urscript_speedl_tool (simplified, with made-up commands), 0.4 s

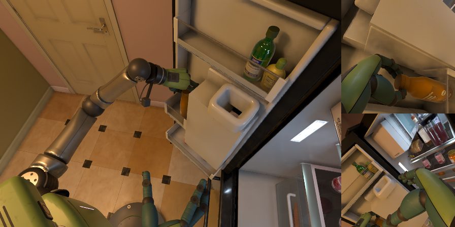R -3 406 83, 16 17 97, 99 -1 -17, 96, tips 15 -12 123, 21 106 124, 4 106 125, -13 107 122, -28 104 102. L 45 601 467, 30 90 33, -95 25 17, 31, tips 15 -25 124, 24 -71 125, 6 -71 125, -10 -40 58, -21 -40 53. Camera 1901, -2 86 52, 100 2 0

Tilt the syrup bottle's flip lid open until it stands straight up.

right: speedl(in_tool([0.000, 0.000, 0.000, 0.00, 0.00, 0.00]), a=5)
right: rq_move(0)
right: set_thumb([0.000, 0.000, 0.000])
right: set_index([0.000, 0.000, 0.000])
right: set_middle([0.000, 0.000, 0.000])
right: set_ring([0.000, 0.000, 0.000])
right: set_little([0.000, 0.000, 0.000])
left: speedl(in_tool([-0.001, 0.002, 0.000, -0.02, 0.00, 0.01]), a=5)
left: rq_move(212)
left: set_thumb([-0.001, 0.010, 0.005])
left: set_index([-0.001, -0.005, 0.003])
left: set_middle([0.001, -0.005, 0.003])
left: set_ring([-0.002, -0.004, -0.004])
left: set_little([0.000, 0.000, 0.000])
